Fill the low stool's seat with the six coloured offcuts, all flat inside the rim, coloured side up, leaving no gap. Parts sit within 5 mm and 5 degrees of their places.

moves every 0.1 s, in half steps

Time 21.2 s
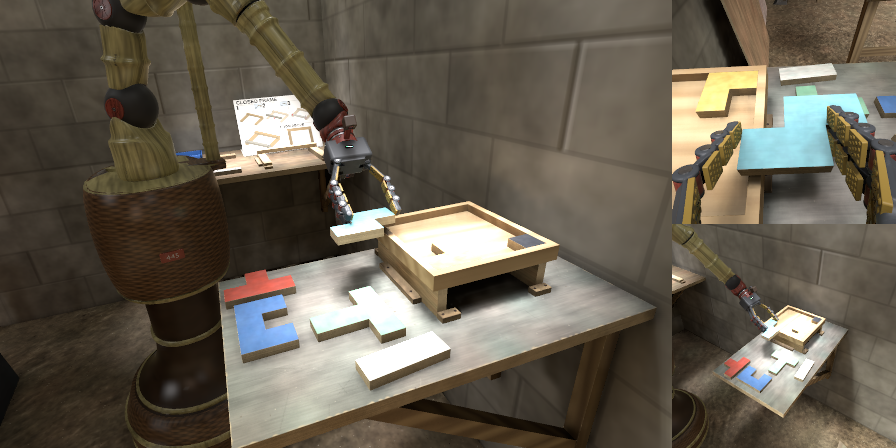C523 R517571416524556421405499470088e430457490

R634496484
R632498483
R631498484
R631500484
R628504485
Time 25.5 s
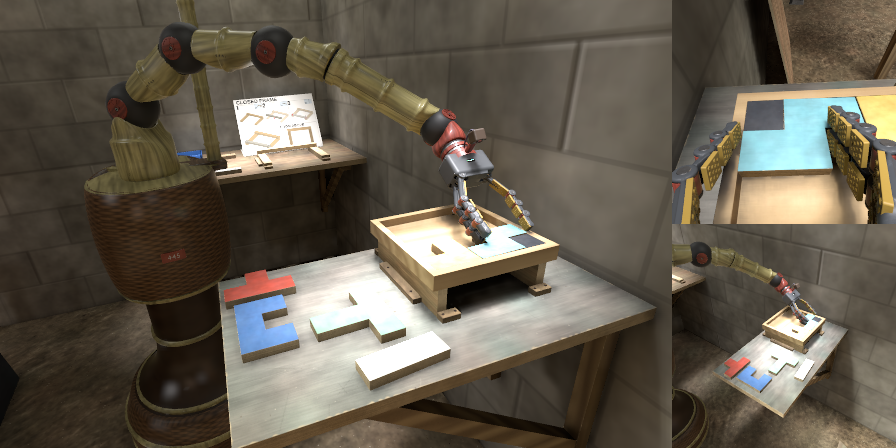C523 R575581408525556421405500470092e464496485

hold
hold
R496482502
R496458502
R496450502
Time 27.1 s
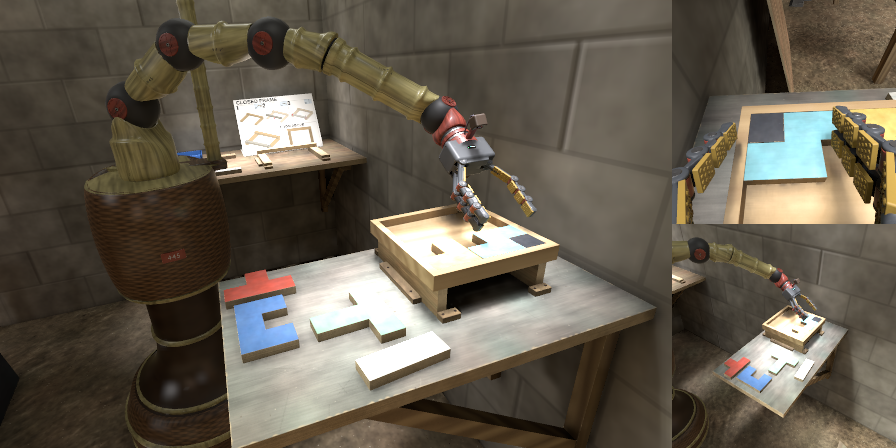C523 R574575409525556421405499470098e463491485

R438478480500524500460
R407478469500538500460
R387488462500548500500
R377496458500554500500
R375498457499556502460
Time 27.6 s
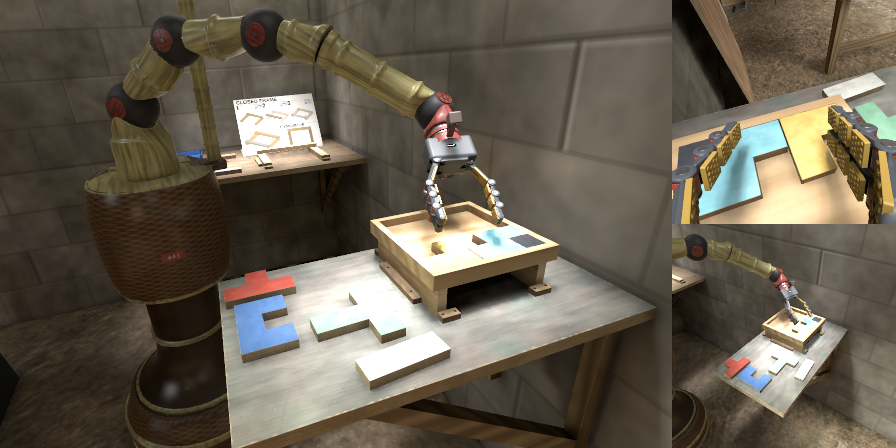C523 R552572400498556417400500502087e461487482

R374500456499556502466
R375502454499556502500
R375504454500554500500
R377508456500554500500
R377510456499554502500
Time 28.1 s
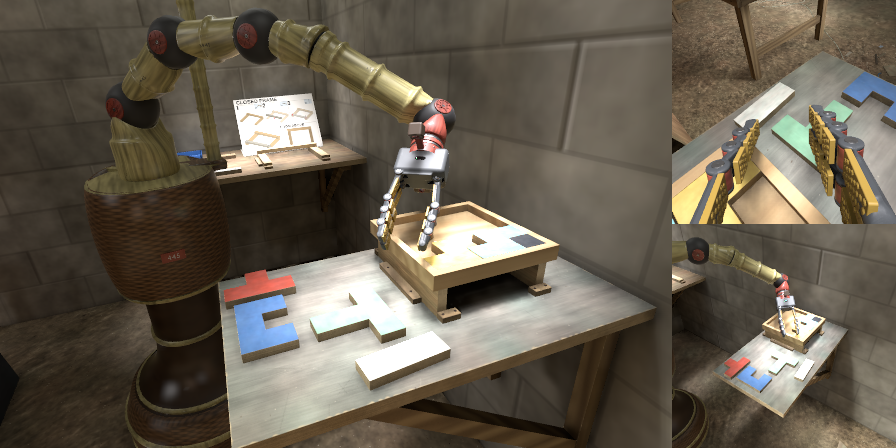C523 R521574389461556427412500547053e459489473

R379514455500554503500
R381516457500552503500
R382518455500550500500
R384522457500548500500
R385526458499548502500
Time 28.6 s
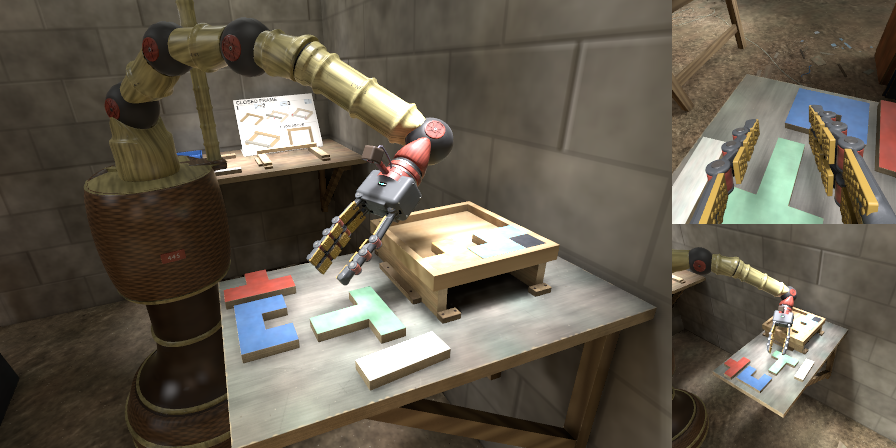C523 R492579377433556451440499580053e455495457

R391536460499546502500
R400544463499542502500
R425546474500530500500
R452542485500518500500
R477524496500508500500
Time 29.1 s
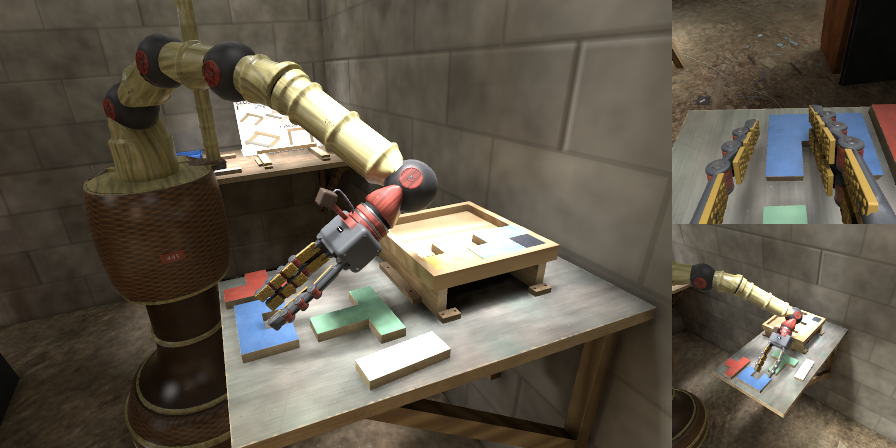C523 R472590369421555474468499595053e450505444

hold
Re500538497
hold
hold
R502510501
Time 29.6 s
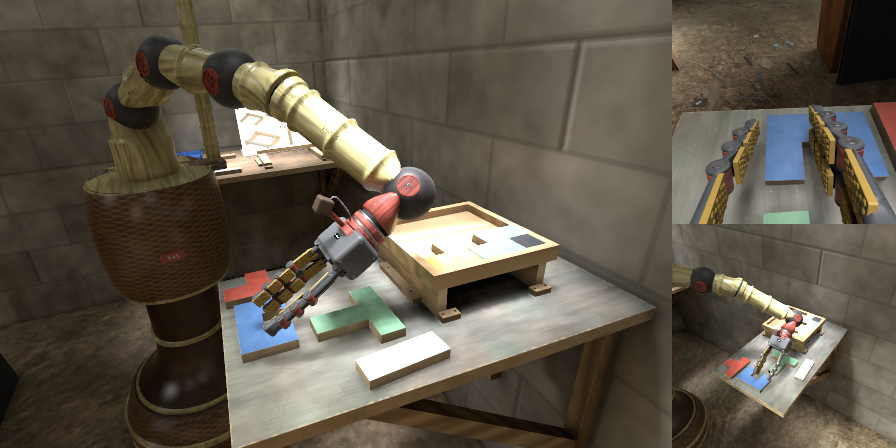C523 R471591368421555475469499595053e449508443

R504522501
R503530503
R499526502
R496522502
R496514502
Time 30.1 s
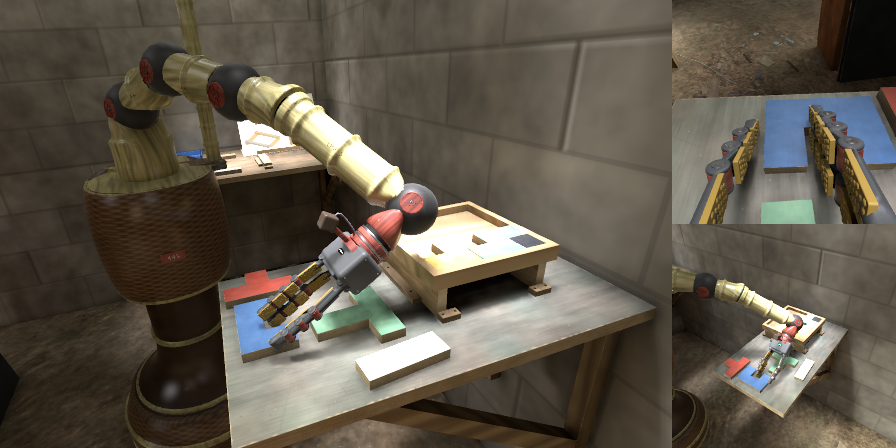C523 R472598368420555475469499595053e450514443

R496506502
hold
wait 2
R496496502500500500480
hold
hold
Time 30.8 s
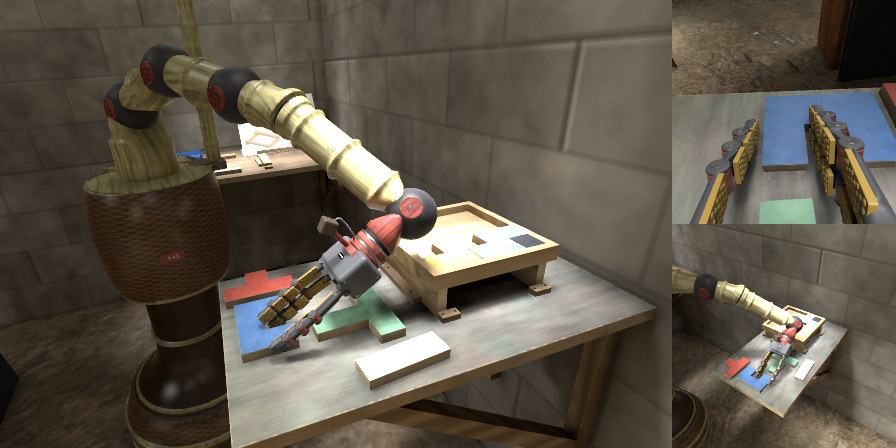C523 R472600368420555475469499595053e450515443

hold
hold
hold
hold
hold
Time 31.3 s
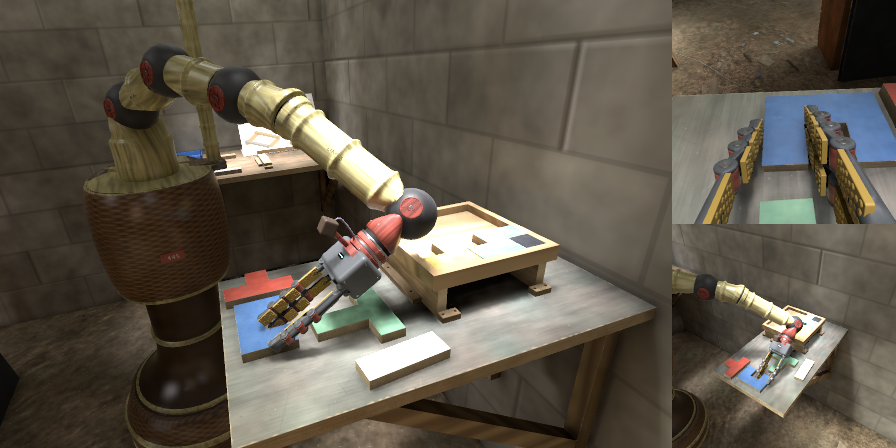C523 R472600368420555475469499595043e450515443

R499480504500502497500
R503452505501506496500e501496498
R514422512503516487500e497482492
R524410521505530476500e493478483
R534408528505542464500e491474476
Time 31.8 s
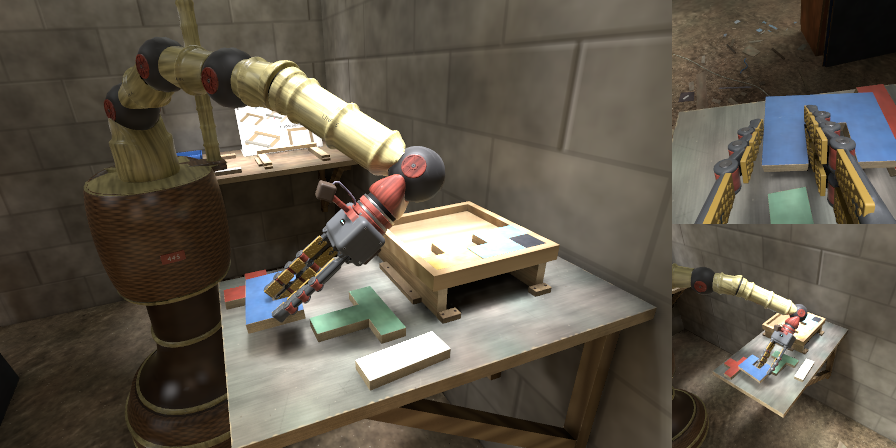C523 R476586371425565487483500599043e449507442

R542418534504548459500e486474474
R545430540503554454500e481468476
R550438544498558453500e475456486
R551446545493560454500
R554452550489562455500
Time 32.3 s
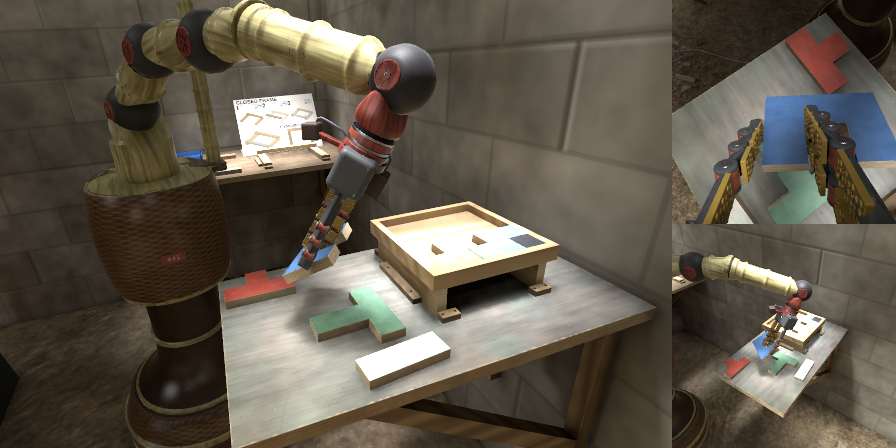C523 R489570381456589514531500595043e442491440

R556458554483564459500
R560464556481566464500
R563470558481568470500
R568476559481570476500
R569482561483570483500
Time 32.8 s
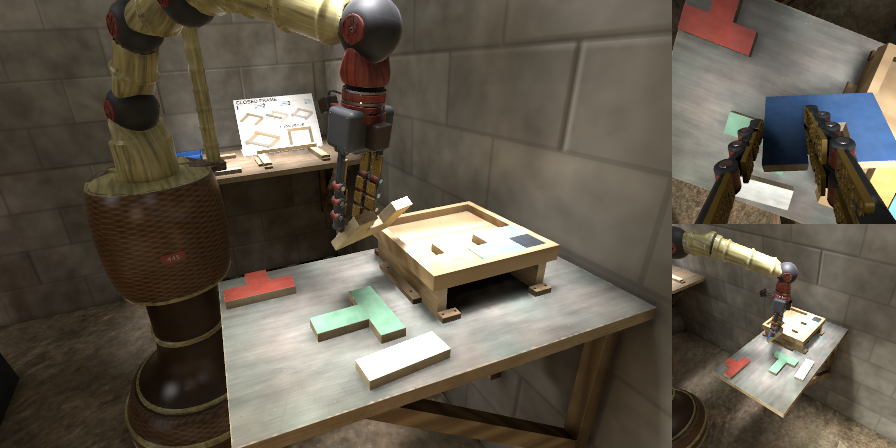C523 R505564396490599512579501561043e433470451

R569486561488570489500
R572492560494570495500
R573496559501572498500
R572498558508572499500
R572500558515572498500
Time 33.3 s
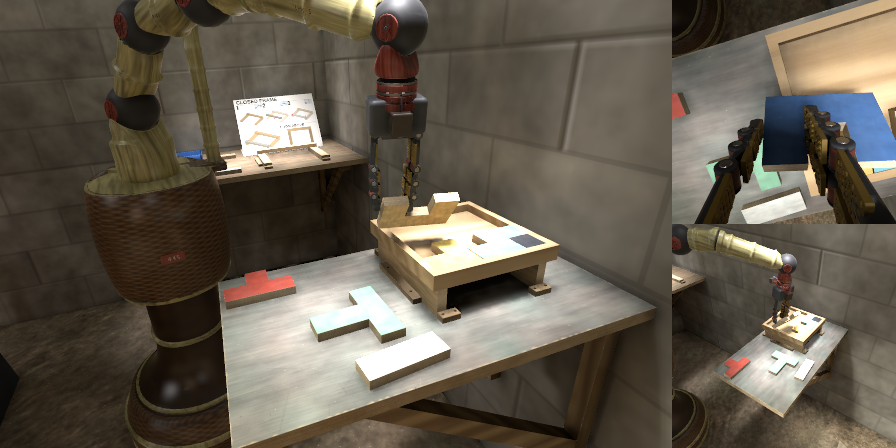C523 R525563411498599514600501502043e438470458

R569500555524572494500
R566502555530570490500
R562504554534570485500
R560504553537568479500
R557508553538566472500
